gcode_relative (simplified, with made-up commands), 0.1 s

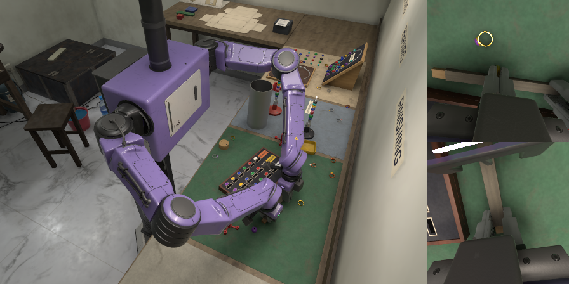R 473 -43 16, 5 25 -97, 98 -20 0, 19. L 512 60 28, 9 -1 -100, -22 -98 -1, 5. Base. Camera 563 -606 930, -34 62 -70, 88 47 -1

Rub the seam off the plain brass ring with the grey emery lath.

T1 G91 G1 X0.0 Y0.0 Z0.0 A0.0 B0.0 C0.0 S0.0
T2 G91 G1 X3.6 Y23.0 Z0.0 A0.1 B0.7 C-0.1 S0.0
